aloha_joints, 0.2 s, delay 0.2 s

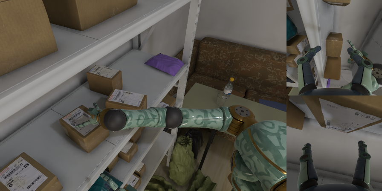R joints 94 15 -50 47 1 -94 -51, 600 -263 138, 55 -70 -46, 66 70 -27, 83, tips 0 -50 97, 0 50 97. L joints 86 27 -82 80 -95 9 0, 563 -50 52, 61 -79 -8, 7 -5 100, 49, tips 0 30 96, 0 -30 97. Torso joints 556. Camera 513 251 640, -17 -74 -65, -97 23 0
[1.498, 0.469, -1.435, 1.388, -1.650, 0.159, 0.006, 0.59, 0.000, 0.030, 0.096, 0.000, -0.030, 0.097, 1.642, 0.256, -0.870, 0.824, 0.020, -1.642, -0.882, 1.00, 0.000, -0.050, 0.097, 0.000, 0.050, 0.097, 0.556]

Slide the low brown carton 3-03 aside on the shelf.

[1.441, 0.505, -1.348, 1.458, -1.936, 0.221, 0.241, 0.59, 0.000, 0.030, 0.096, 0.000, -0.030, 0.097, 1.701, 0.163, -0.785, 0.511, 0.026, -1.506, -0.660, 1.00, 0.000, -0.050, 0.097, 0.000, 0.050, 0.097, 0.556]
